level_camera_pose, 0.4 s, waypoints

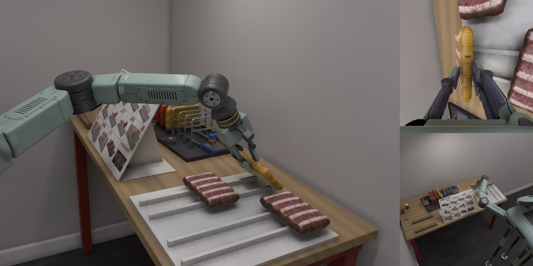R 160 409 942, 47 85 25, -75 53 -40, 27. Base. Camera 505, 2 34 94, 100 -5 0
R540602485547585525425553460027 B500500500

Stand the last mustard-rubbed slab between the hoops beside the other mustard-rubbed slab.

R540590485544587523424550459020
